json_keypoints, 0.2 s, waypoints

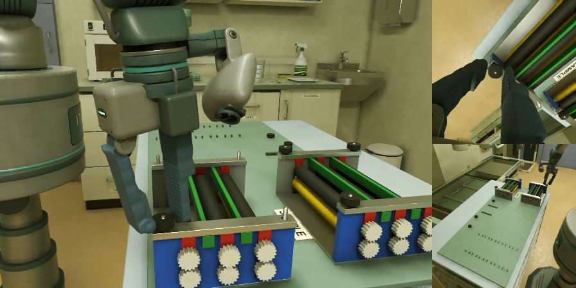R 338 -559 118, 10 4 -99, 91 39 11, 30. Base. Camera 296 -905 296, 24 93 -28, 97 -25 1
{"arm": {"points": [326.0, -563.8, 237.6, 315.3, -569.4, 115.6, 361.3, -549.6, 121.0]}, "base": [0.0, 0.0, 0.000]}

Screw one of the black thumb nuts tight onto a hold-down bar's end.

{"arm": {"points": [325.1, -563.3, 238.0, 318.1, -573.2, 116.0, 349.5, -534.1, 121.4]}, "base": [0.2, -0.2, 0.000]}
